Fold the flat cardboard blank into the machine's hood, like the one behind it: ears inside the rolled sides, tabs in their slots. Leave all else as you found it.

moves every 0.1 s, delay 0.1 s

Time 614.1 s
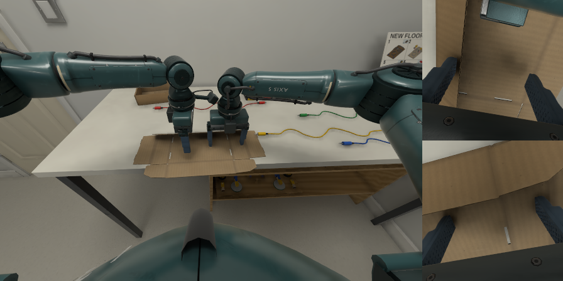C544 R514595341500600501600500506100e582534309 L482589337500600499504499400085e416524302

L499477522e510490501
L499478514e507488499
L500486492502500500500
L502497470505500500500
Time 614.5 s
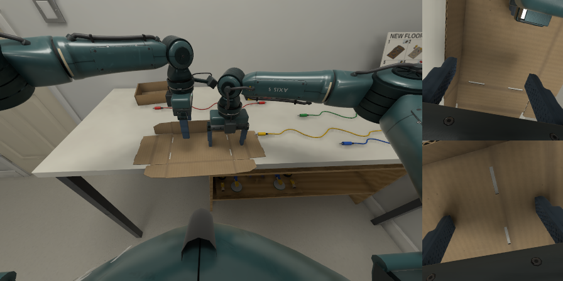C544 R514595341500600501600500506100e582534309 L481580343500600498504498400085e419521302

L502505458506500500500
L502512454505500500500e482493490
L502523458505500500500e489498494
L502533466505500500500e495505499
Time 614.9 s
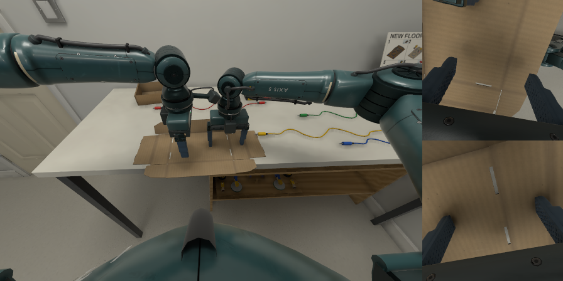C544 R514595341500600501600500506100e582534309 L482583324499600508504508400085e412518298

L501536479505500500500e500510503
L501532492505500500500e501509504
L500524499
L500516501
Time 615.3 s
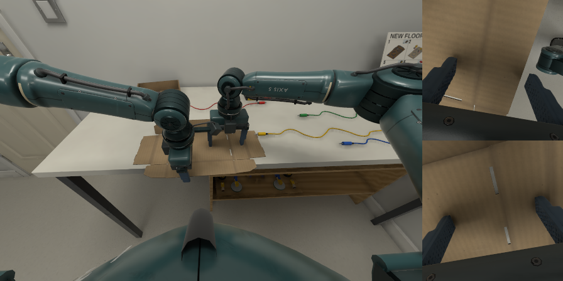C544 R514595341500600501600500506100e582534309 L482597316499599516504516401085e411521298

L500508502
hold
hold
R500514500499500499500 L500500507499499500500
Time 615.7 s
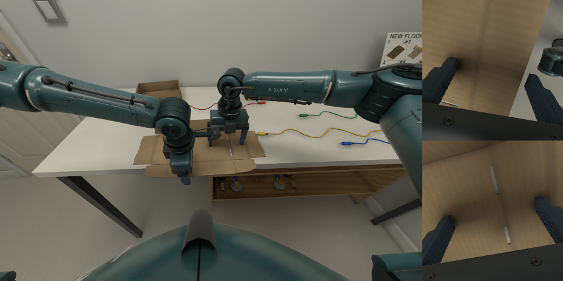C544 R514595341500600501600500506100e582534309 L482599316499599517504517401085e411522299

R500514500499499499500 L501496512498497500500
R500514499 L501494511496498500500
L500494506494500499500
L500493506492500499500
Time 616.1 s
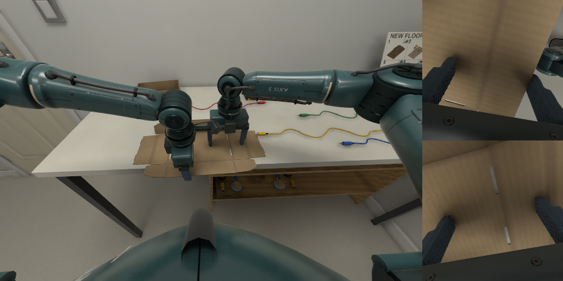C544 R514595341500600501600500506100e582534309 L483597318499599513506513401086e412522299

L500491507491500499500
L500487509494500499500
R500514499499498498500 L499483511
L499480516
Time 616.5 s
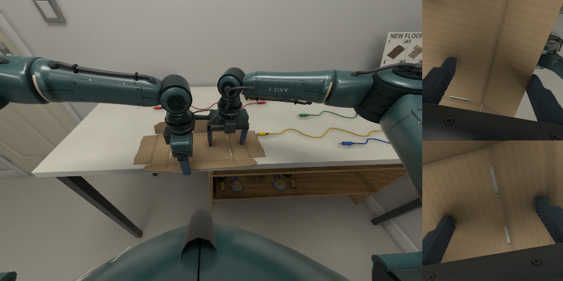C544 R514595341500600501600500506100e582534309 L482592320500600502506502400085e412523299

L498481520
L498485525e505493500
L498491528
L498499529
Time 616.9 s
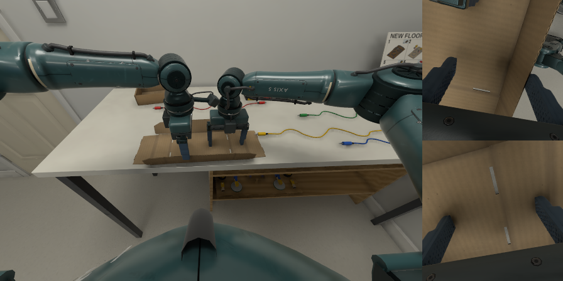C544 R514595341500600501600500506100e582534309 L482586327500600502507502400085e413520299

L498506527
L498511524
L498513519
L499511513
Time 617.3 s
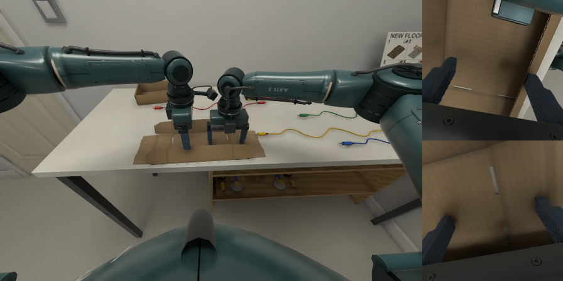C544 R514595341500600501600500506100e582534309 L481587339500600502506502400085e416523301

L500506505501500500460
L500494493501500500460
L501483484501499500460e493485493
L501478482500499500460
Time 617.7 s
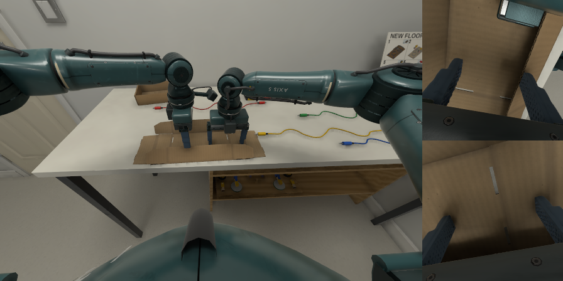C544 R514595341500600501600500506100e582534309 L481587338500600502507502400067e416524301

L499478482500500500460
L489484472498501500460
L478491462497500500460
L475497465498500500464e469495481
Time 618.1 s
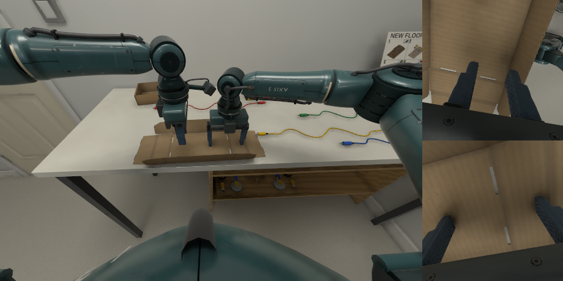C544 R514595340500600501600500506100e581534309 L478578326500600501507501400031e411518297

L477501474e474497483
L478504479e476501484
L477506480e476503483
L472515478e472508480
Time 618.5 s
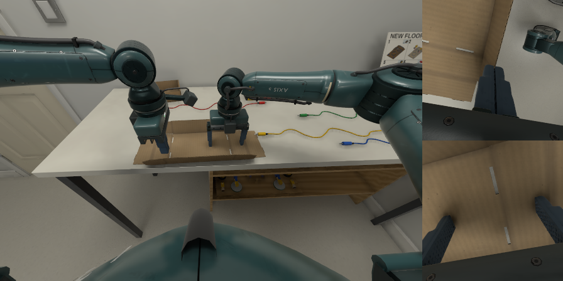C544 R514595341500600501600500506100e582534309 L468578315500600501507501400000e399517290

L469526477
L479537485
L491541496
L498527501
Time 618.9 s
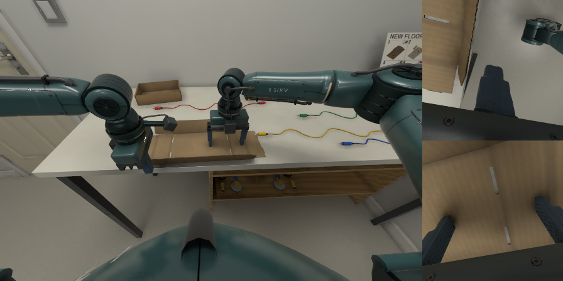C544 R514595341500600501600500506100e582534309 L458591307500600501507501400000e388523282

L500510502
hold
hold
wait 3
L499501503
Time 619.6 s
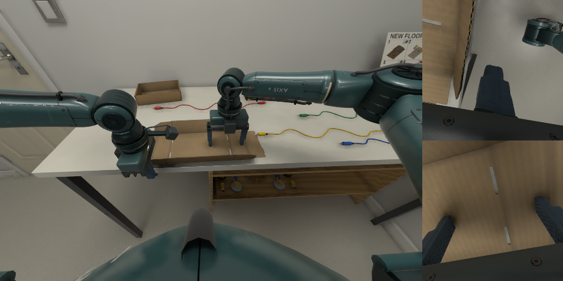C544 R514595341500600501600500506100e582534309 L458595307500600500507500400000e388526283

hold
hold
hold
L499501517
L499501533e508499508
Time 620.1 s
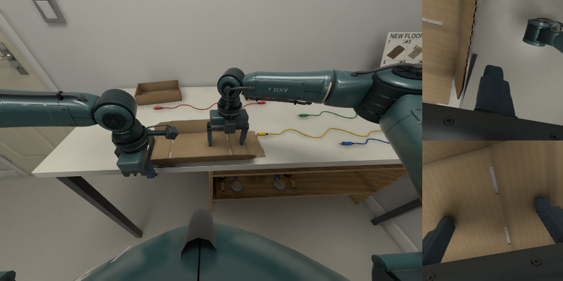C544 R514595341500600501600500506100e582534309 L457595307500600500507500400000e388526283

L502500541e514498513
L507498541e518499516
L518498534502500500500e523499519
L528499524504500500500e525498519
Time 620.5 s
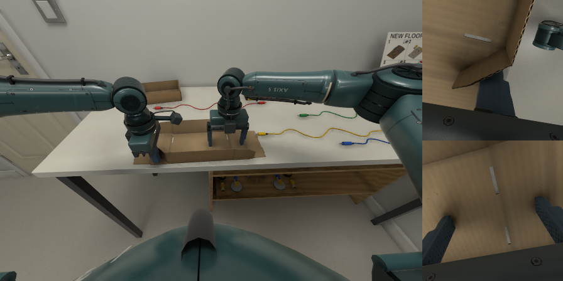C544 R514595341500600501600500506100e582534309 L459595323500600500507500400000e393526289

L531501510505500500500e524497516
L529504498504500500500e520497512
L522505491503500500500
L515504490
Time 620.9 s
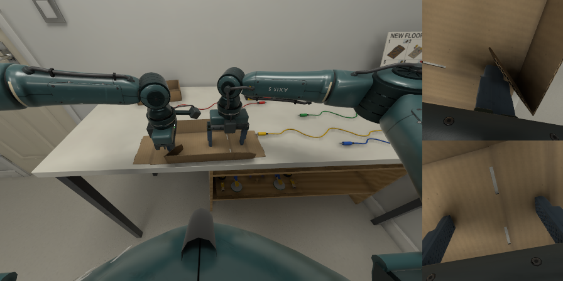C544 R514595341500600501600500506100e582534309 L471595327499600506506506400000e404525296

L507503494
L502502498
hold
L499501502499500500500
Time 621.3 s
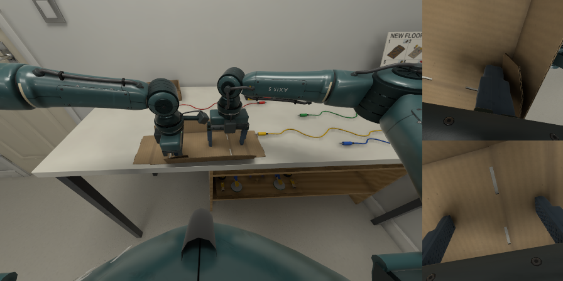C544 R514595341500600501600500506100e582534309 L475596324499600508507508401000e406524297

L493500510497500500500
L485499518496500499500
L472496520495500499500
L463491520495500500500
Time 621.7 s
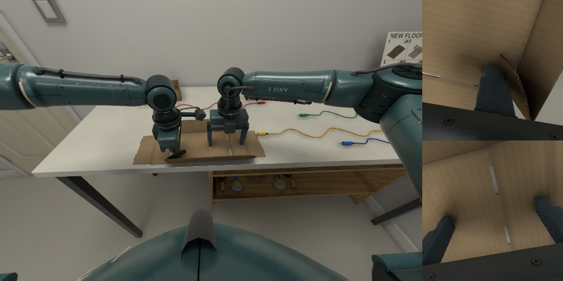C544 R514595341500600501600500506100e582534309 L472595328500600504507504400000e404525296

L465484529
L472478539e500492498
L481475545
L487477549
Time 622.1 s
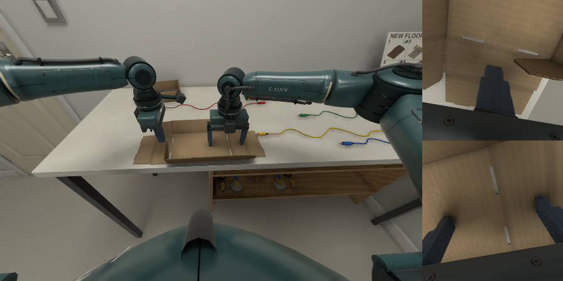C544 R514595341500600501600500506100e582534309 L458588340500600500507500400000e400525293

L491489552
L494505551
L497529537e525517515
L499545517e511519508
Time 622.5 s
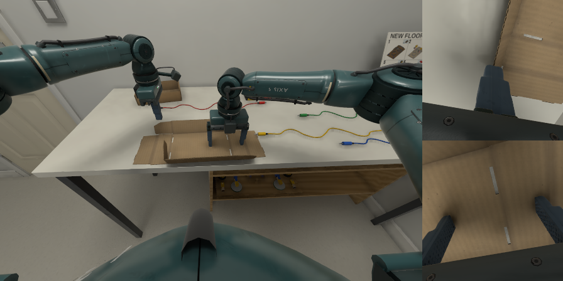C544 R514595341500600501600500506100e582534309 L454583361500600499507499400000e411526300

L501535491
L504514470
L508501461
L514499462
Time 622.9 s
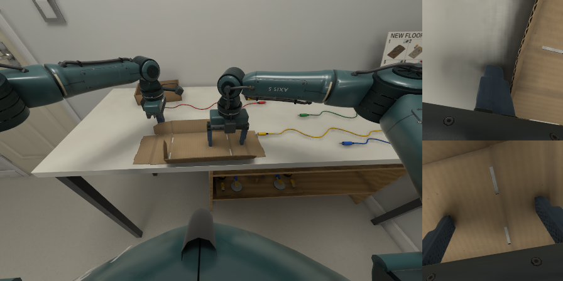C544 R514595340500600501600500506100e582534309 L454595359500600500507500400000e409531300

L523499471498500500500e499492498
L531499482495500499500
L532501497494500499500
L529505508495500500500
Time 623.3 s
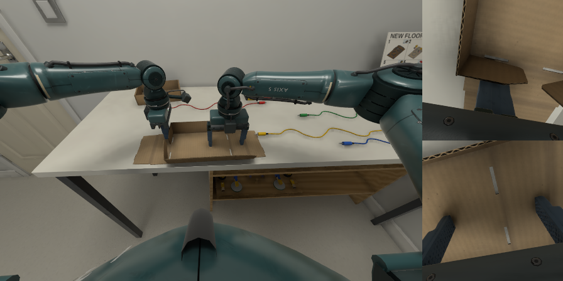C544 R514595341500600501600500506100e582534309 L463594346500600498507498400000e407528298

L521506514497500500500
L513505515
L505503510
hold
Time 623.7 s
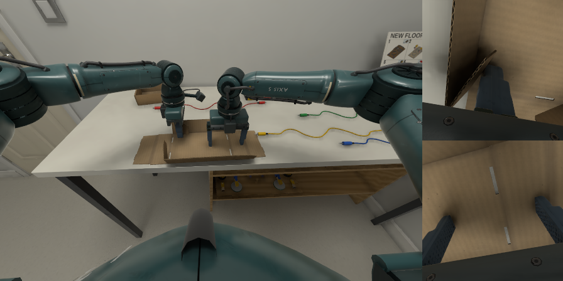C544 R514595340500600501600500506100e581534309 L472595349500600493507493400000e418531303

L500501502
hold
hold
hold
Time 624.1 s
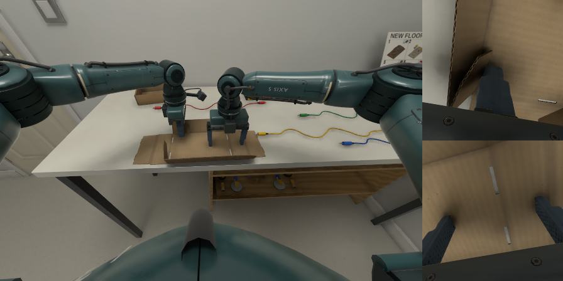C544 R514595341500600501600500506100e582534309 L473596351500600493507493400000e419531304

L506501491504500500500
L513499479507500500500
L517498473505500500500e494489496
R501511499 L517498473501500500510e500489498
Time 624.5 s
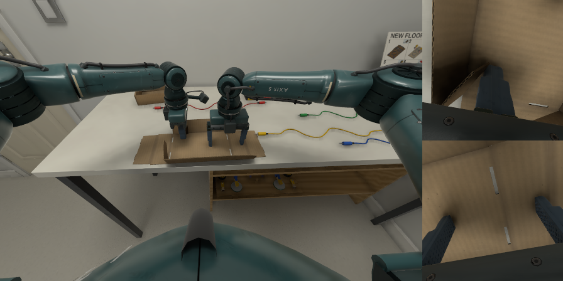C544 R514595341500600501600500506100e582534309 L476595346500600499507499400000e416529303

R504492500499498499500 L509499482
R509470499499498500460 L501500493499500500540
R514456490500499500460 L497500498500500500540
R519461477500500500460 L497501499500500500540
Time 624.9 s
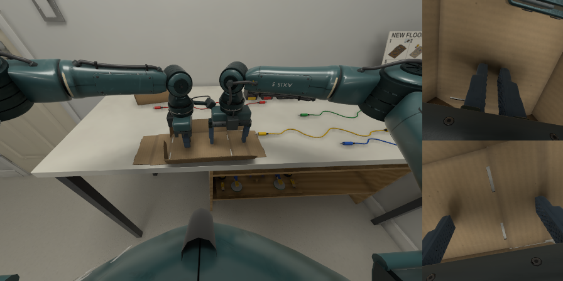C544 R515589340500600500600500507100e584531307 L480595338500600500507500400019e416526301

R522477465500500500460 L497503500500500500540
R523492457500500500460e533492481 L497504501500500500533
R520503452500500500460 L498505500
R516510454499500500460 L499506500
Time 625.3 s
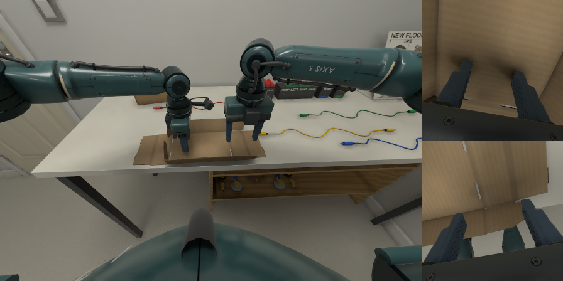C544 R524578326500600501600500507064e596526301 L479595338500600500507500400055e414526301

R510517468499500500460 L500509500
R504524483499500500460 L500511500
R501529495499500499463 L500512500
R500528504 L500512500
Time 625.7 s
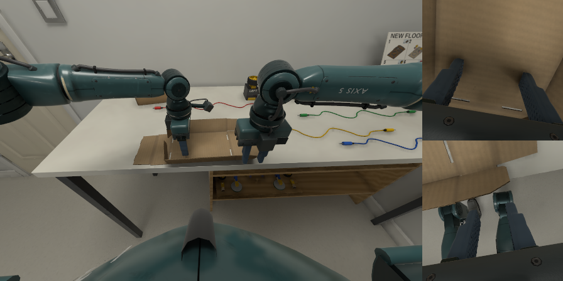C544 R529585312500600501600500507028e603529297 L479597338500600500507500400070e414528301

R498518519
R496507534e491502507
R492500540e484498510
R486497539501500500500e481499512
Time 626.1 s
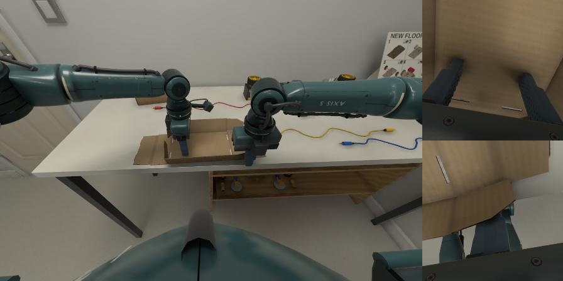C544 R528593319500600500600500507000e600532300 L479597338500600500507500400070e414528302

R477496530505500501500e476496513
R470498519510500501500e476496512
R469502505512500501500e478497510
R471505494511500501500
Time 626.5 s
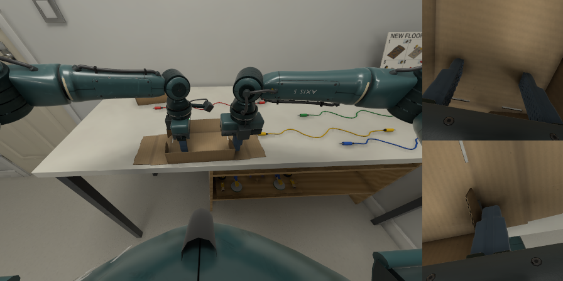C544 R521591331500600505600500507000e591531305 L479597338500600500507500400070e414528302

R479507487509500501500
R486507486506500501500
R493504492
hold
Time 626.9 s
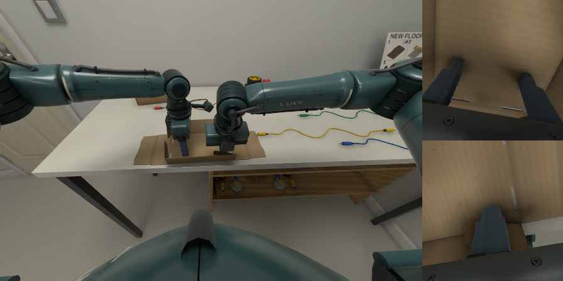C544 R510594327499598521600500507000e584531308 L479597338500600500507500400070e414528302

hold
hold
hold
hold
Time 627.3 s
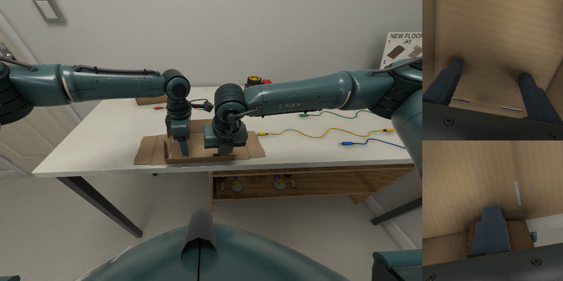C544 R509594327498598521600500507000e584531308 L479597338500600500507500400070e414528302

hold
R500502502
hold
R500501501
hold
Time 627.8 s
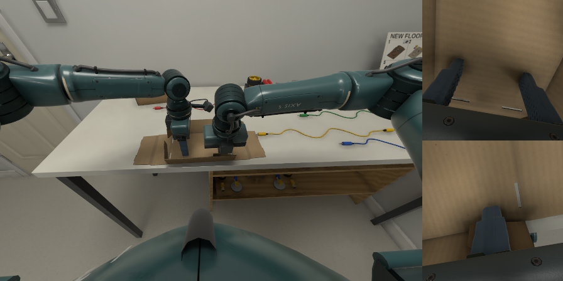C544 R509594327498598521600500507000e584531308 L479597338500600500507500400070e414528302

R501500502499500500500
R506500510494500499500
R513500519489500499500
R524496524486500499500
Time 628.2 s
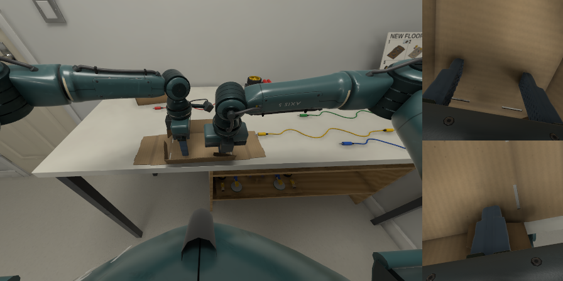C544 R510594327499598519600500507000e584531308 L479597338500600500507500400070e415528302

R533491527487500499500
R531483534492500499500
R522478542
R512475548
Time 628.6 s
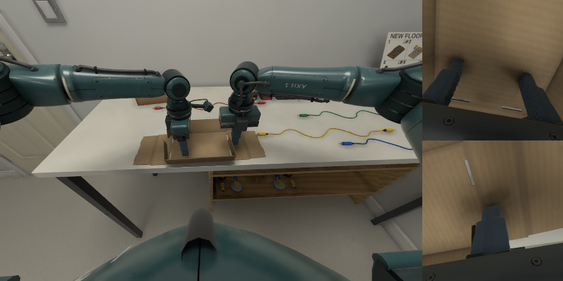C544 R522590340500600500600500507000e589532306 L478597338500600500507500400070e414528302

R505477550
R500488553
R498504552
R498529536
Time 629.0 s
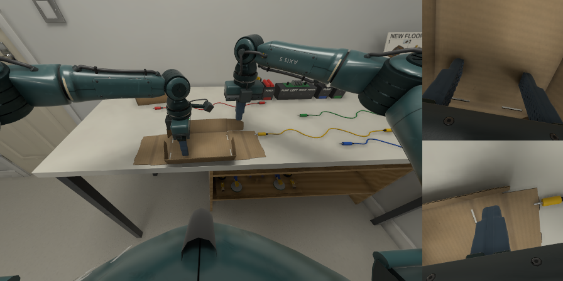C544 R525580361500600499600500507000e579530309 L479597338500600500507500400070e414528302

R499545516
R500533489
R500511468e529497493
R498498460
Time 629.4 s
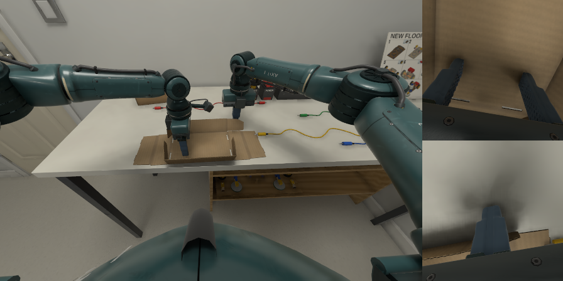C544 R525593368500600499600500507000e574537311 L479597338500600500507500400070e414528301

R493497461499500500500
R482497469495500500500
R472499479490500500500
R468503492488500499500
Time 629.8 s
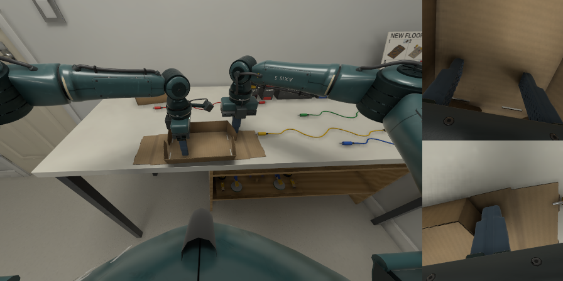C544 R523592353500600499600500507000e582533309 L479597338500600500507500400070e414528302

R471507503488500499500
R477508511491500499500
R484507513494500499500
R492504509
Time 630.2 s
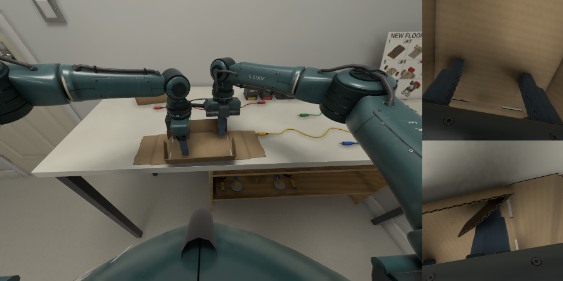C544 R509593352501598482600500507000e565537313 L479597338500600500507500400070e414528302

R499502503500500500500
R508501494506500501500
R516499486512500501500
R528495482514500501500
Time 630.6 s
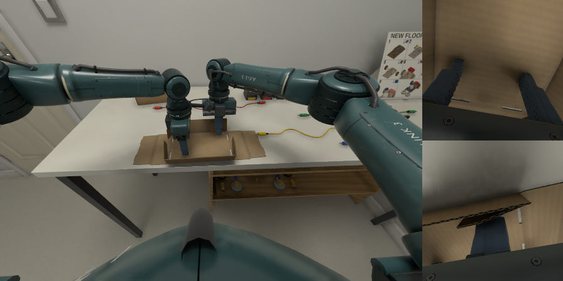C544 R509594352502598483600500507000e565537313 L479597338500600500507500400070e415528301

R537491483512500502530
R544493486507500501500
R546496490502500501540e544494480
R542501494499500502540
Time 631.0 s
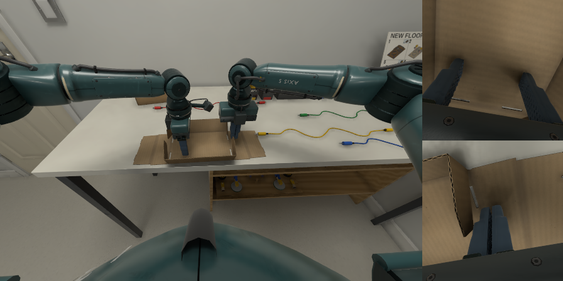C544 R523591345500600501600500507007e588533307 L479597338500600500507500400070e414528302

R533504497499500503540
R519509498499500502540
R506512500
R501512501
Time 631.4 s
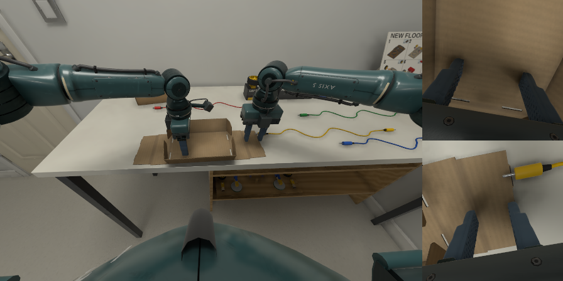C544 R538592342496600500600504507043e601534299 L478597338500600500507500400070e414528302

R500508501
R500505501
hold
hold
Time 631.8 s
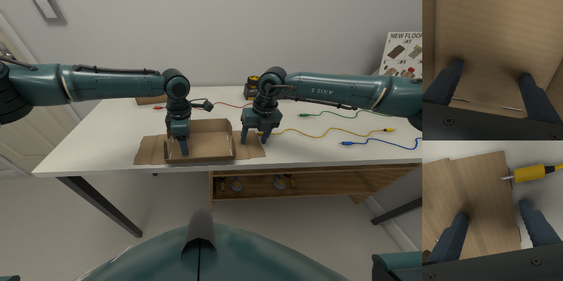C544 R538595342496600500600503507065e601535299 L479597338500600500507500400070e415528302

R497502501 L500505500
R494501500 L500499500
R490501500 L496498500
R488501499 L492498500
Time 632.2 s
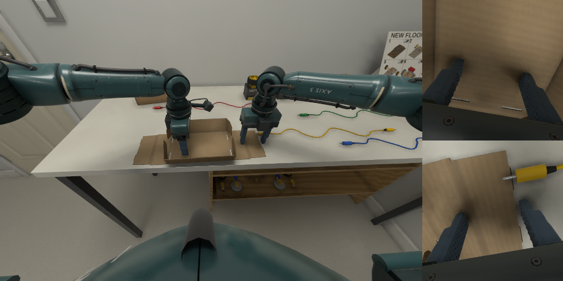C544 R537595342497600500600503507065e600535299 L478596337500600499507499400070e414527301

R487501499 L490500500
R489501499 L491501499
R493501500 L495504499
L498506500
